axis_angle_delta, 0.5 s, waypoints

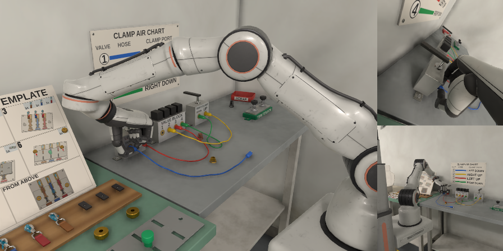R 679 204 26, 4 -15 -99, 12 -98 16, 0, tips 20 52 153, 26 83 155, 9 64 89, -14 61 79, -31 59 72. Base. Camera -100 673 479, 69 -62 -38, -67 -74 0

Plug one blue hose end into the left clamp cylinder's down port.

position: -0.7 -0.1 1.3; rotation: 0.33 0.72 -0.62 0.4; gripper: 0.6; thumb: 0.0 -0.4 0.0; index: -0.1 0.6 0.1; middle: 0.0 0.0 0.1; ring: 0.0 0.0 0.1; little: 0.0 -0.1 0.1
base: -0.1 0.0 0.0
